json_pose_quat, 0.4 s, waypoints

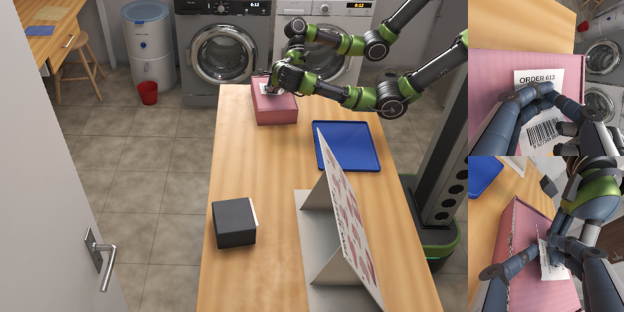R 656 -10 102, 41 87 -30, 63 -3 77, 16, tips 0 -18 145, 12 15 146, -12 14 146. L 711 3 81, 28 -48 -83, -2 -87 49, 0, tips 0 6 143, 12 2 143, -12 6 140. Base. Camera 793 1380 1025, 3 -72 -69, -100 -4 0
{"right": {"position": [0.656, -0.010, 0.102], "rotation": [0.055, -0.408, -0.694, -0.591], "gripper": 0.016, "thumb": [0.000, -0.018, 0.145], "index": [0.012, 0.015, 0.146], "middle": [-0.012, 0.014, 0.146]}, "left": {"position": [0.711, 0.003, 0.081], "rotation": [0.252, 0.957, 0.026, 0.140], "gripper": 0.000, "thumb": [0.000, 0.006, 0.143], "index": [0.012, 0.002, 0.143], "middle": [-0.012, 0.006, 0.140]}, "base": [0.000, 0.000, 0.000]}

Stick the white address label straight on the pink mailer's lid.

{"right": {"position": [0.653, -0.010, 0.105], "rotation": [0.055, -0.406, -0.691, -0.596], "gripper": 0.023, "thumb": [0.000, -0.025, 0.147], "index": [0.012, 0.015, 0.147], "middle": [-0.012, 0.015, 0.147]}, "left": {"position": [0.709, 0.001, 0.063], "rotation": [0.249, 0.959, 0.027, 0.134], "thumb": [0.000, -0.015, 0.131], "index": [0.012, 0.012, 0.137], "middle": [-0.012, 0.010, 0.138]}}
